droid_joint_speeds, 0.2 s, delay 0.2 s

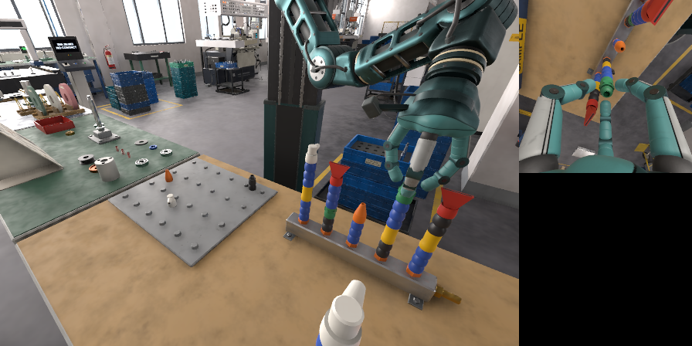R joints -57 37 81 -37 -97 -124, 416 388 225, 1 1 -100, -98 19 -1, 34, tips 0 -26 152, 22 13 152, -22 13 152. Torso joints 842. Base. Camera 815 308 438, -76 -38 -52, -45 89 -1

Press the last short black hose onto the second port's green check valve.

[0.37, -0.20, 0.44, -0.08, -0.26, -0.12, 0.77, 0.000, 0.000, 0.000, 0.000, 0.000, 0.000, 0.000, 0.000, 0.000, 0.000, 0.000, 0.000, 0.00]
